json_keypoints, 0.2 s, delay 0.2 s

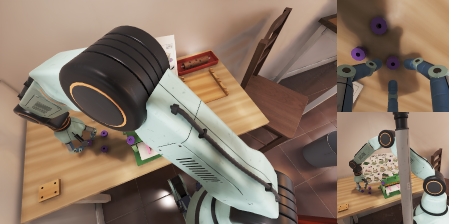R 363 418 46, -1 0 -100, -2 100 0, 43, tips 0 -30 146, 26 15 146, -25 15 146. Base. Head -22 60. Camera 39 185 642, 46 -19 -87, -37 -93 0
{"arm": {"points": [363.7, 418.1, 166.3, 363.6, 386.2, 46.4, 362.5, 449.6, 46.3], "thumb": [0.0, -29.8, 146.5], "index": [25.7, 15.0, 146.4], "middle": [-25.4, 14.8, 146.2]}, "base": [0.0, 0.0, 0.000], "head": [-0.383, 1.048]}

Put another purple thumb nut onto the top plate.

{"arm": {"points": [360.9, 416.0, 153.5, 361.4, 388.3, 33.5, 360.6, 444.1, 33.6], "thumb": [0.0, -23.8, 146.4], "index": [20.7, 12.0, 146.4], "middle": [-21.4, 11.8, 146.2]}, "base": [-0.1, 0.0, 0.000], "head": [-0.382, 1.046]}
